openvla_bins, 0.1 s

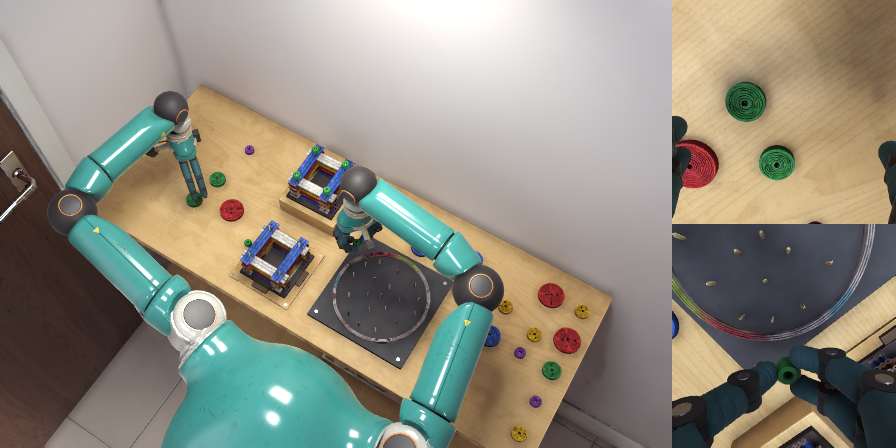R 48 37 1687, 2 48 88, -94 32 -15, 7, tips 0 -12 145, 12 12 146, -12 11 146. L -344 -130 1826, 1 48 88, -35 -82 45, 126, tips 0 75 146, 12 -74 147, -12 -74 147. Base. Camera 1612, -2 -48 -88

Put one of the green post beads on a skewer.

110 124 126 128 128 128 0 128 128 128 128 128 128 128 128 128 128 128 128 128 128 128 255 128 128 128 128 128 128 128 128 128 128 128 128
